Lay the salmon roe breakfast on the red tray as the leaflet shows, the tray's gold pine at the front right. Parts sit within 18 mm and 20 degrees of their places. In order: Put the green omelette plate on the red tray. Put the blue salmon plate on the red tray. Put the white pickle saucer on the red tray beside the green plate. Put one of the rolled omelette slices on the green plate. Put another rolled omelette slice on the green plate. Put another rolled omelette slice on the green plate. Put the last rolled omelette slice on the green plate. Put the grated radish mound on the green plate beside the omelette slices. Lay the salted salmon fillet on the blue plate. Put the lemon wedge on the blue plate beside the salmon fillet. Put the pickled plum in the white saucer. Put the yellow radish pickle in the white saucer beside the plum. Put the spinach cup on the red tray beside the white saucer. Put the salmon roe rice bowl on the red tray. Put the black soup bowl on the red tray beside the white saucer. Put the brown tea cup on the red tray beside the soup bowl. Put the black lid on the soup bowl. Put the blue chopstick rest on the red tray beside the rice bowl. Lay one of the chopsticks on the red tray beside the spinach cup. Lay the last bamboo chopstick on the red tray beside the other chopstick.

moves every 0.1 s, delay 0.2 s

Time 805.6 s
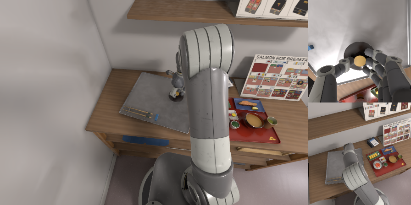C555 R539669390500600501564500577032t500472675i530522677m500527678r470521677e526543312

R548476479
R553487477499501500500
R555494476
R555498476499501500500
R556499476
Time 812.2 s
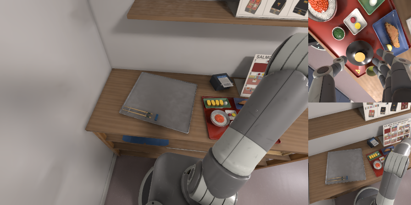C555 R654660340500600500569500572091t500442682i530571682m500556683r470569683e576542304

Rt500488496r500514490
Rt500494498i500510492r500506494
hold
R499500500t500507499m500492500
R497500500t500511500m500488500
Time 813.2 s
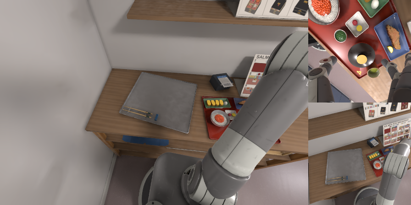C555 R651660340501600500569500572130t500421676i530624657m500575678r470626656e574541303

R472500502500504501500t500507500m500488500
R468501502501505501500t500507499m500488500e481491495
R464501503501507501500t500508499m500488500
R462501503501509501500t500508500m500488500
R463501502501509502500t500509500m500488500
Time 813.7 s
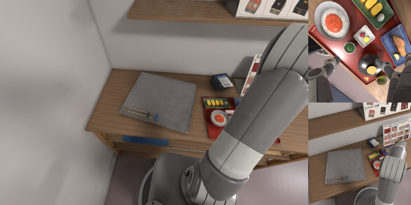C555 R635661341499600501574500567102t500432676i530624657m500556678r470625657e566536300

R462501502501509502500t500510500m500488500
R462501503502509502500t500510500m500488500
R461501503502509502500t500510500m500488500
R462500502501509501500t500509500m500488500
R463501502501509501500t500511500m500488500
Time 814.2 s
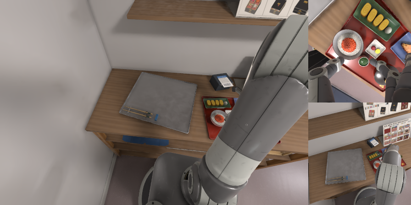C555 R614661343497600505585500552071t500444676i530624657m500539678r470625657e555531293

R462501503502509502500t500512500m500490500
R462501503502509502500t500512500m500495500
R462501502502508501500t500512500m500496500
R462501502502508501500t500512500m500498500
R462500503502509501500t500512500
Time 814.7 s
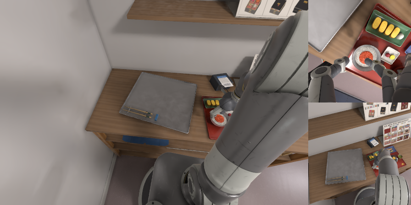C555 R592662344497600509593500536042t500459676i530624657m500525678r470625657e548526284

R462500503502509501500t500501499m500497499
R462501502502509501500t500503499i500497503m500493498r500498502
R462501502502509501500t500502500i500501500m500499500r500499500
R462501502502509501500t500505499i500499501m500497499r500499501
R462501503502509501500t500507499i500496504m500495498r500497502
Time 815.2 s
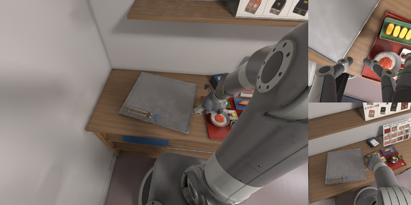C555 R571662346498599513598500519027t500469675i530624658m500519677r470624658e544524274

R462501503502509501500t500501500i500500499m500503501r500503497
R462501502502509501500t500501500i500502498m500500501r500502498
R462501502502509500500t500501501i500504496m500506502r500504497
R461500503502509500500
R461501502502510501500
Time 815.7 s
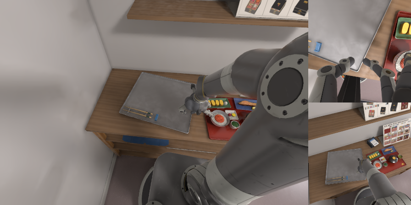C555 R550663347500599517600500502023t500473675i530623658m500519677r470623658e542523269

R462501502502509501500
R462501502502509500500
R462501503502509500500
R462502503502509500500
R462503502502509500500
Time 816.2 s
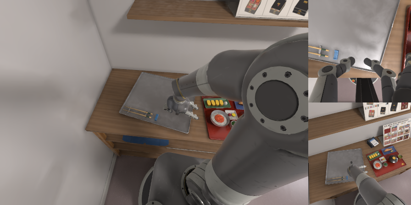C555 R528663349504598520599499484025t500474676i530625657m500523678r470625657e537523269

R464506502502508500500
R468509502501506500500e476505509
R473512502501503500500
R480514502501502501500
R489516501
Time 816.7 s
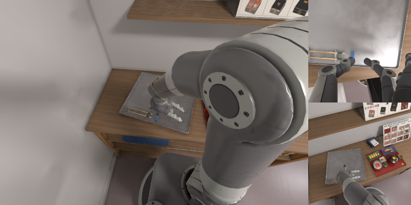C555 R509667351508597522595499470025t500475676i530625657m500523678r470625657e527525274

R495515500
R498512500
R500508499
R501504499
R501501500
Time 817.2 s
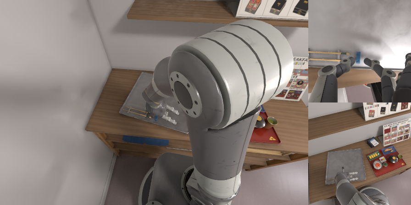C555 R504675351508597523595500468025t500475676i530625657m500523678r470625657e518528279

hold
hold
R500504500
R500508500
R500512500
R500515500
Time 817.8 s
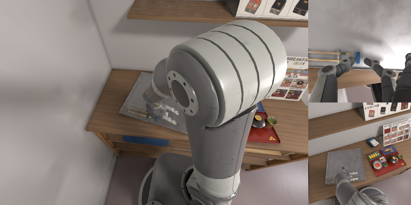C555 R504676351507597523595500468025t500475676i530625657m500523678r470625657e517529280

R500515499
R500512499
R500507500
R501503500
R503501499
